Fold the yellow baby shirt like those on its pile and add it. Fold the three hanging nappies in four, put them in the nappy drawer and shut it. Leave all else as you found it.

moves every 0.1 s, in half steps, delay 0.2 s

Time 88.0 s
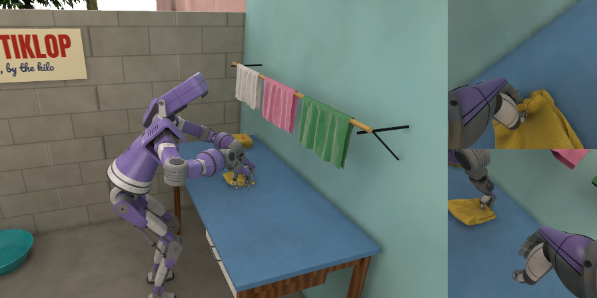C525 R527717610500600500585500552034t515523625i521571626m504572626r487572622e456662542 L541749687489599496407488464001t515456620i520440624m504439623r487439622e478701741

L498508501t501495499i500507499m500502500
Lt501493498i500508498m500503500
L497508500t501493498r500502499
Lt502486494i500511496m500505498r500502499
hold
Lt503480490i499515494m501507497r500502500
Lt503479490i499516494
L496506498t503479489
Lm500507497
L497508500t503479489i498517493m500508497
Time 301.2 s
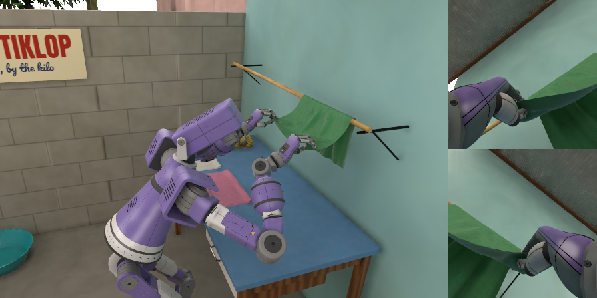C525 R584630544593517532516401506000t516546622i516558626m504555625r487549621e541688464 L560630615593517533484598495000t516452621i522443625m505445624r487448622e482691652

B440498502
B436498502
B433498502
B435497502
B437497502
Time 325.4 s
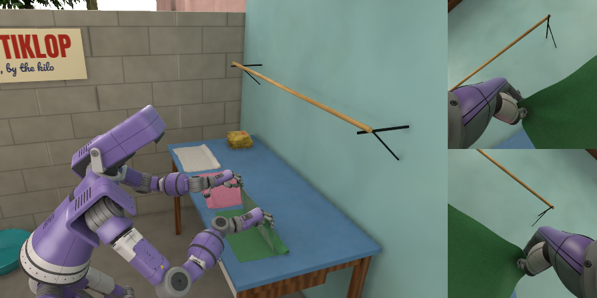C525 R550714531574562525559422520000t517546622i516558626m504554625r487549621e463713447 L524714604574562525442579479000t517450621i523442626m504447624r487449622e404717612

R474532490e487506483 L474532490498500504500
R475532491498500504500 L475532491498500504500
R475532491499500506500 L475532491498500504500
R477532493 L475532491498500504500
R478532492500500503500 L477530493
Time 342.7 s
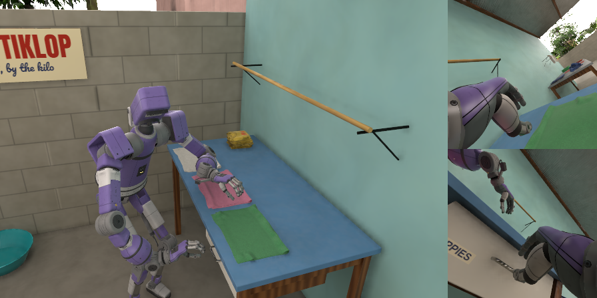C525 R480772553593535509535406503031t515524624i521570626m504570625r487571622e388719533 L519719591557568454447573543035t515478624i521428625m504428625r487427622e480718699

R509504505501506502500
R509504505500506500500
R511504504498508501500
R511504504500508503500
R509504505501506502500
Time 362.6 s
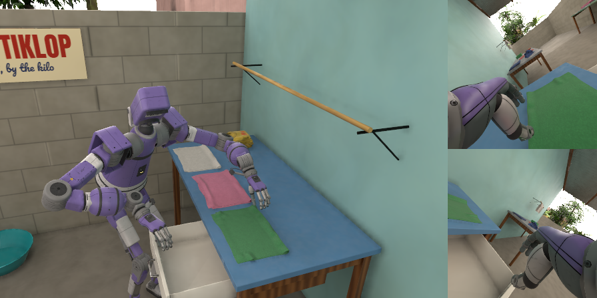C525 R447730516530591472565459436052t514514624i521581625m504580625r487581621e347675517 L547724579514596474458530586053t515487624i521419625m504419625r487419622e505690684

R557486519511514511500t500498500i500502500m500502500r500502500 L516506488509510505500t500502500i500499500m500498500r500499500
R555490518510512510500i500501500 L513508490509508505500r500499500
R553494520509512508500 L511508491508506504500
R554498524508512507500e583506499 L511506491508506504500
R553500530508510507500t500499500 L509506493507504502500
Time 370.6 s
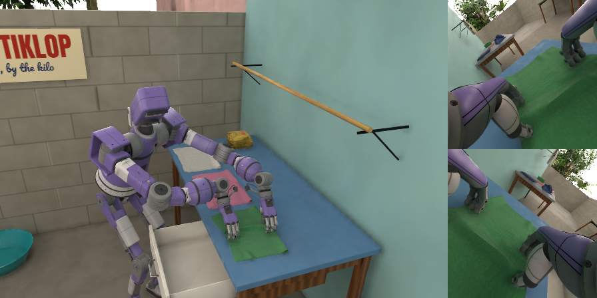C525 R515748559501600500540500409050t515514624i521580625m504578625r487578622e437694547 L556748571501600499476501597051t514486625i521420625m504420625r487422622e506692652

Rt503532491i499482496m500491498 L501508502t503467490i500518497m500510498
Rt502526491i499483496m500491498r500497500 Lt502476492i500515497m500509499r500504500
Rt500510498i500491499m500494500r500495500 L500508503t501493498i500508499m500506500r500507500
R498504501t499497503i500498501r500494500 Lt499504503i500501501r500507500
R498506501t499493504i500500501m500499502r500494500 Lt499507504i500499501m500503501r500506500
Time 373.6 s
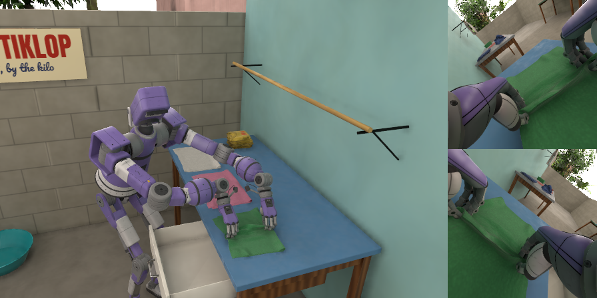C525 R515749559501600500540499409009t516538622i521562624m504562624r487562622e437694547 L556749571501600499476501597009t516464623i521440624m504438624r487440622e506693652

R500508500t501507498i500496499m500498500r500497500 Lt499507501m500498501
Rt501511496i500493498m500497499 Lt500499500i500500501m500501500r500506500
Rt502517493i500490497m500495499 L501510504t501492498i500503499m500502499r500507500
Lt501487497i500506498m500503499
Rt501515494 Lt501487496i500507498m500504499
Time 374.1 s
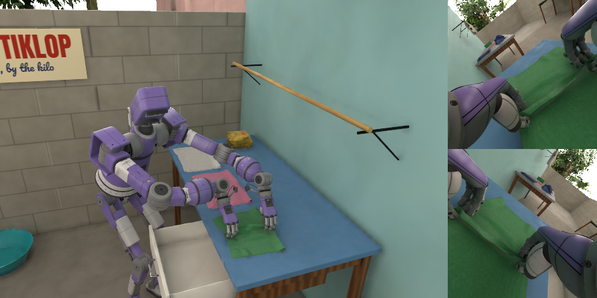C525 R515749559501600500540499409006t516540622i521561624m504561624r487559622e437694547 L556748571501600499476501597014t515468624i521439625m504438625r487438622e506692652

Rt502521490i499487495m500494498r500499500 Lt502483493i499509496m500505498
Rt503523489i499485495m500493498 Lt502478490i499512495m500507497r500501500
Rt503523489 Lt503476489i499514494m500507497
Rt503524489r500498500
Rt503524488i499484494m501493497 L501510502t503476488i500515494m501506498r500501500
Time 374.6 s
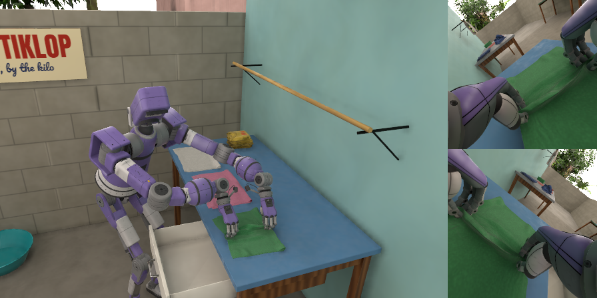C525 R515748559501600500540499409004t516542622i521561624m504560624r487559622e437694547 L556749572501600499476501597001t516459622i520442624m504443623r487443622e506693652

Rt503524488m501492497r500498500 Li500516494r500502500
Ri499483494
Lm500506498
L501508502t502476488
Rt503525488 Li499517494m500507498r500501500
Rr500498499 Lm500507497
Lt503475488
Rm500492497 L501510502t503474488i500517493m500507497r500501500
Rt503525487i500482493 Lt503474487
Li499518493
Lm500508497r500501500
hold
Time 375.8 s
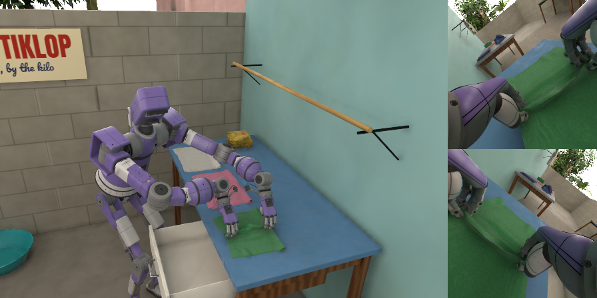C525 R515748559501600500540499409003t516542622i521561625m504559624r487557622e437694547 L556748572501600499476501597000t516458622i520442625m504444624r487447622e506692652

Lt503474487i501518492
Lt503473487
R500504500 L501506502
R500498500 L501502502
R500490500 L501492502i501519492
R498478501 L501480502m501508496r501501499
R497468500 L501470502
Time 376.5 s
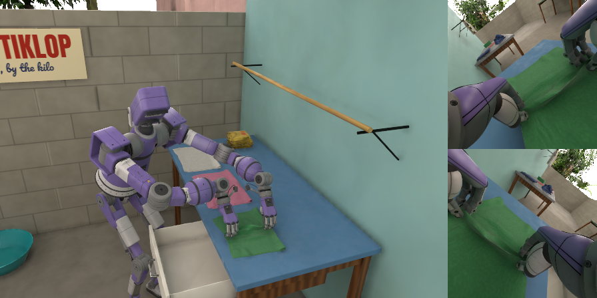C525 R515748559500600500541500409003t516542622i521561625m504559625r487557622e437693546 L556748572500600500476500597000t516458623i519443625m504444625r487448622e506692653

R499462498 L501464502501500502500
R500460500 L503458500
R500458500 L501456502
R499460498501498502500 L501460502
R499460498 L500460500
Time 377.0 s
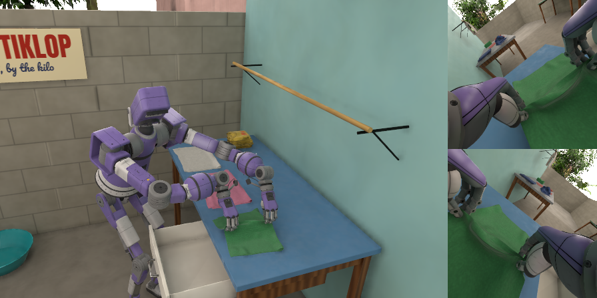C525 R514739559500600500541500409003t516542622i521561625m504559625r487557622e438690545 L556739572500600500476500597000t516458623i519443625m504444625r488449621e507689654

R497464500e505476494 L500464500
R498470501 L501468502
R500478500 L503478500
R500486500 L501486502
R499492498 L500494500
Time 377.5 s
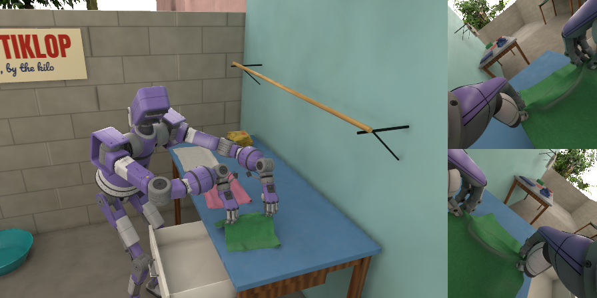C525 R514729559500600500541500409003t516542622i522561625m504559625r487557622e438685543 L556729572500600500476500597000t516458623i519443625m504444625r488449621e509685655

hold
hold
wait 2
R500496500 L500494500
R500488500 L500486500
R499476498 L500476500
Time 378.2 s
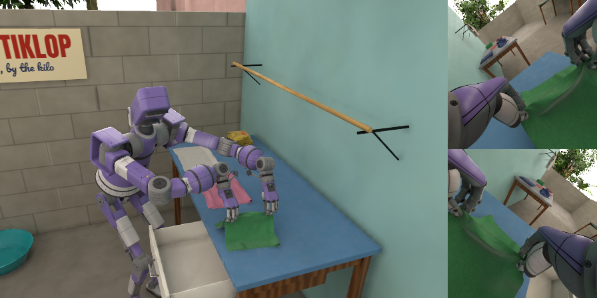C525 R514727559500600501541501409003t516542622i522561625m504559625r487557622e439684543 L556728572500600500476500597000t516458623i519443625m504444625r488449621e509684655

R497468500 L498468501
R497462500498502501500 L497460500
R499456498e508462497 L497456500
R499452498e503452490 L497452500e507472502
R498452497e503448490 L494452499
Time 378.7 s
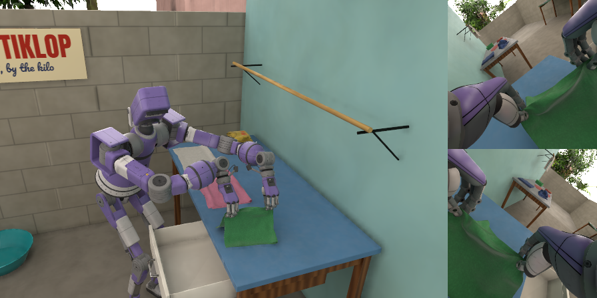C525 R514720559499600500541500409003t516542622i522561625m504559625r487557622e439681543 L556720572500600500476500597000t516458623i519443625m504444625r488449621e510681655

R496456498e497452490 L493456501
R498458497e499450493 L494458499
R496468498e499464496 L493468498
R496476498e495474494 L492476499
R492484496500498500500e493478491 L488482501
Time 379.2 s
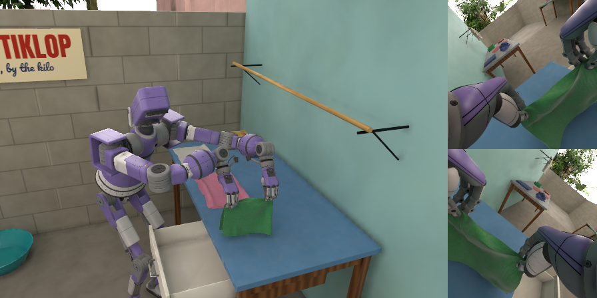C525 R513708558499600500540500409003t516542622i522561625m504559625r487557622e440668540 L554708572500600500475500597000t516458623i519443625m504444625r488449621e511675656

R489488496500496500500e490482487 L484488502500496500500
R484490492502494499500e485482481 L478490502500492500500
R477492490500492500500e478484474 L470494503500492500500
R471492489500488500500e471486469 L464494505500490500500
R469492489500486500500e466494466 L461494508500486500500
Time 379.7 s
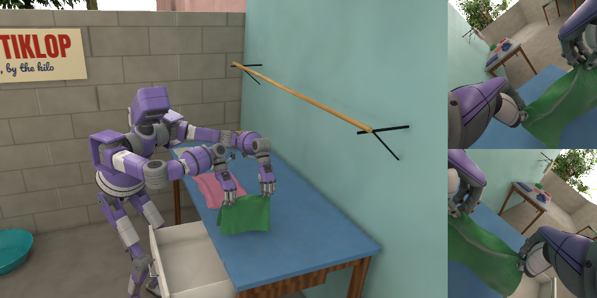C525 R509704556500600500544500410003t516542622i521561625m504559625r487557622e436661536 L549704572500600500471500596000t516458623i519443625m504444625r488449621e511674660

R466494488501484502500 L456494509501484502500
R463496488501484502500 L452494509501484502500
R461496489500482500500 L452496509500482500500
R463496488500482500500 L452496509500482500500
R464496490501484502500 L453498511501484502500
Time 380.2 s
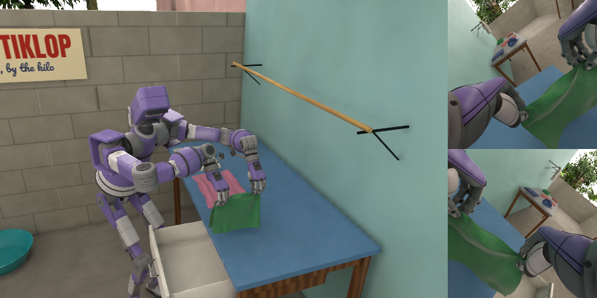C525 R501702554500600500556500417003t517542622i521561625m504559625r487557622e428660529 L538702575500600500459500591000t516458623i519443625m504444625r488448621e512674666

R467498490501484502500 L453500511501486502500
R467500493500484500500 L451500512500486500500
R466502496500486500500 L450500514500484500500
R463502498500484500500 L447502516501482502500
R462504499501482502500 L443504518501482502500
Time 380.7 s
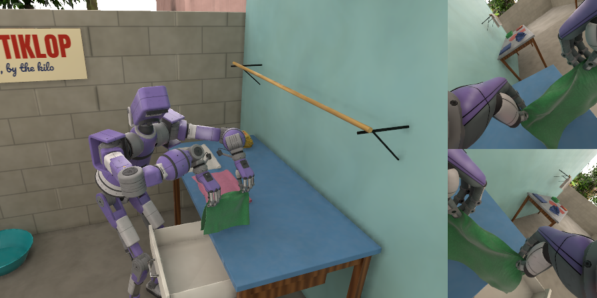C525 R490702551500600500569500428003t518542622i521561625m504559625r487557621e416661520 L524702578500600500444500583000t516458623i519443625m504444625r488448621e511675671

R459504499501482502500e454496477 L440506521500484500500
R458504502500482500500 L440506521500484500500e500498500
R460506503500482500500 L442506520501482502500e502496496
R462506504500484500500 L445504517501484502500
R470506503501486502500 L452506517503486500500
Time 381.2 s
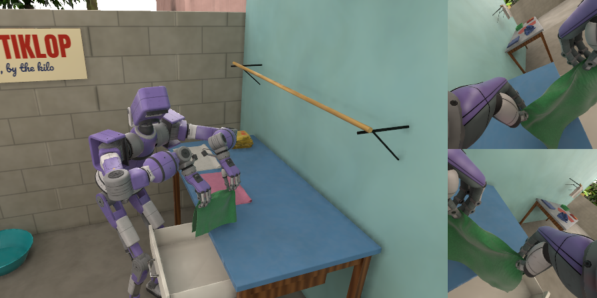C525 R479703552500600499580500441003t518542622i521561625m504559624r487557621e404662514 L508703584500600500431500572000t516458623i519443625m504444625r488448621e511675672

R474504502501488502500e474514492 L461504515503488500500
R481502502500492500500 L472502509500492500500
R487502500500496500500 L481502505500496500500
L491502505501498502500
hold
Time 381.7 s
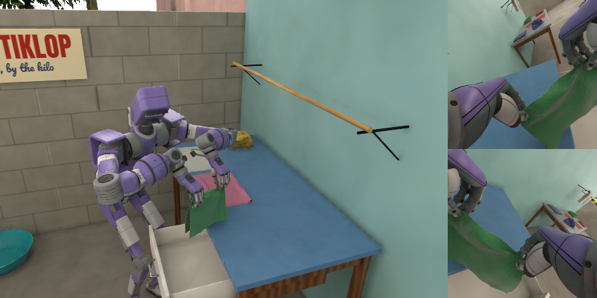C525 R473704552500600500585500448003t518542622i521561625m504559624r487556621e398664512 L499704587500600500425500566000t516458623i519443625m504444625r488448621e511676670

hold
R500500500500498500500
hold
hold
hold
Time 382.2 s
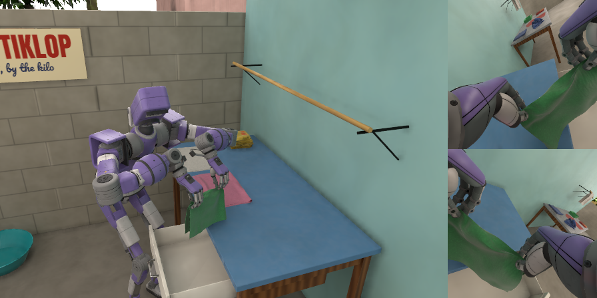C525 R473704552500600500586500449003t518542622i521561625m504559624r487556621e397664512 L498704588499600500424499565000t516458623i519443625m504444625r488448621e511676670

hold
hold
hold
hold
hold
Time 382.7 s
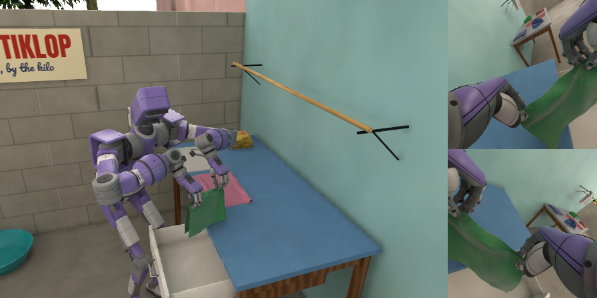C525 R473704552500600500586500449003t518542622i521561625m504559624r487556621e397664512 L498704588500600500424499565000t516458623i519443625m504444625r488448621e511676670

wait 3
B500499501
B499497503
B498495504
B498493506
B497491508
R500500500 B496488511
B495486512
